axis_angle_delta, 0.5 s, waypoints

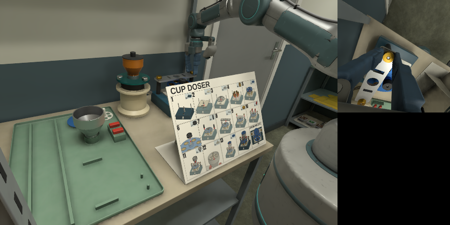R 754 -126 158, -11 -2 -99, -97 -23 11, 26. Base. Camera -3 557 483, 70 -50 -50, -54 -84 8

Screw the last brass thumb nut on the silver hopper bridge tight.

position: 0.3 1.1 -0.1; rotation: 0.00 0.00 -1.00 52.0; gripper: 0.0
